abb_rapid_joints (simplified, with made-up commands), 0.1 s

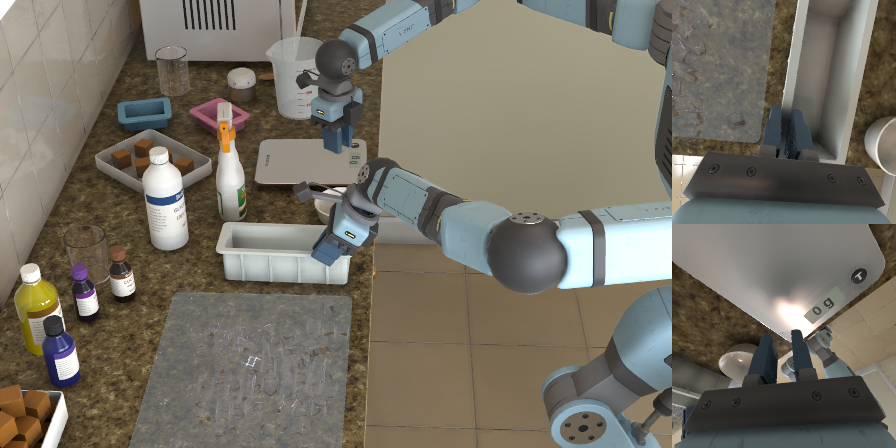R joints 90 54 -101 89 -89 79 -101, 646 -411 1002, 0 0 -100, -71 -71 0, 21. L joints 89 3 -107 75 -120 61 -105, 700 -88 982, 53 -10 -84, -18 -98 0, 11. Torso joints 337. Camera 796 1314 2032, -7 -81 -58, -100 9 -2
T_ROB_R: MoveAbsJ [90.3,54.4,-101.2,88.6,-89.2,79.1,-101.1], v10, fine, tool0;
T_ROB_R: g_MoveTo 20.8;
T_ROB_L: MoveAbsJ [88.8,3.1,-106.6,75.4,-120.0,61.0,-105.1], v10, fine, tool0;
T_ROB_L: g_MoveTo 10.9;
Set_torso [337.4];

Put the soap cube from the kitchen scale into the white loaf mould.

T_ROB_R: MoveAbsJ [90.7,51.1,-100.5,87.3,-89.2,79.7,-93.5], v150, fine, tool0;
T_ROB_R: g_MoveTo 16.0;
T_ROB_L: MoveAbsJ [88.8,3.1,-106.6,75.4,-120.0,60.9,-105.1], v10, fine, tool0;
T_ROB_L: g_MoveTo 9.6;
